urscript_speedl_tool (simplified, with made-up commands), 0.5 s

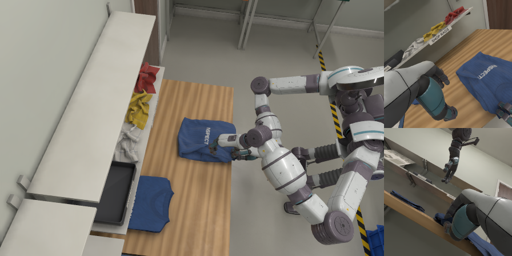R 335 1396 817, -89 46 -4, -46 -89 -2, 6, tips 23 49 148, 29 72 151, 6 79 152. L 238 1187 719, 0 100 0, 96 1 -26, 70, tips 21 -13 153, 30 -103 155, 5 -103 155. Base. Camera 2194, 5 81 58, 100 -7 0

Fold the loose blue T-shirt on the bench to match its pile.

right: speedl(in_tool([0.000, 0.002, -0.006, 0.00, 0.00, 0.00]), a=5)
right: rq_move(255)
right: set_thumb([0.001, 0.012, -0.002])
right: set_index([0.000, -0.013, -0.002])
right: set_middle([0.000, -0.010, 0.001])
left: speedl(in_tool([0.000, 0.000, 0.000, 0.00, 0.00, 0.00]), a=5)
left: rq_move(104)
left: set_thumb([0.000, 0.000, 0.000])
left: set_index([0.000, 0.000, 0.000])
left: set_middle([0.000, 0.000, 0.000])
set_base([0.000, 0.000, 0.000])
